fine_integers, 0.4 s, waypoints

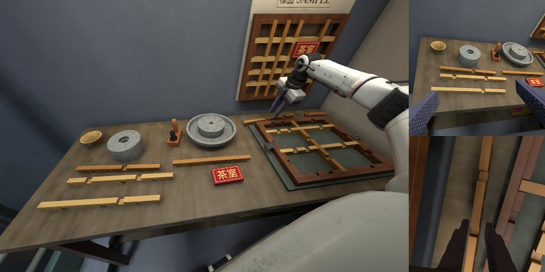R 532 -621 862, 24 -5 -97, -95 20 -24, 27. L 274 334 1132, 64 -54 -55, -39 -84 37, 128. Base. Head -26 42. Camera 145 -36 1247, 67 -32 -67, -43 -90 0
53235,-62115,86228,-18759,23121,-2878,2674,27354,33383,113188,23628,-2866,10716,12800,0,0,0,-4485,7355

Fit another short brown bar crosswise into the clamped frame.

54186,-62355,82318,-18761,23126,-2886,2674,27353,33386,113183,23629,-2866,10715,12800,-9,-2,-1,-4477,7356
